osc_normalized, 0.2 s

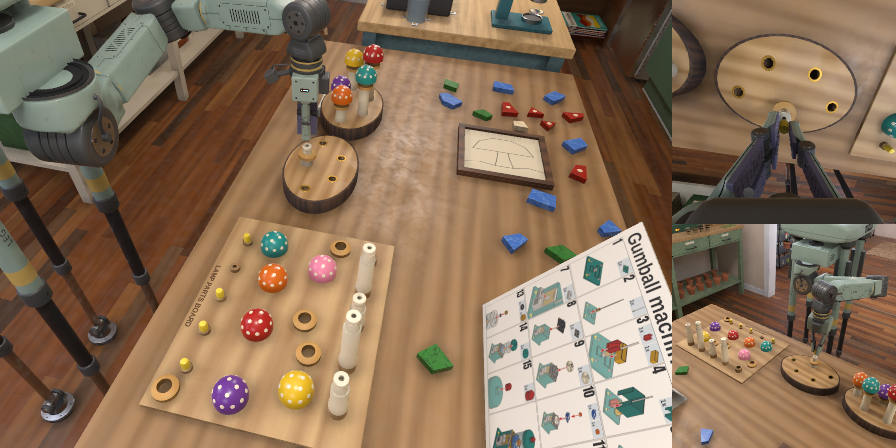R 590 249 128, 0 0 -100, 11 -99 0, 12. Base. Camera 759 -581 689, -7 70 -71, 99 15 5

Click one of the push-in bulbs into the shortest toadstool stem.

[0.000, 0.000, -0.013, 0.000, 0.000, 0.000, 1.00, 0.000, 0.000, 0.000]
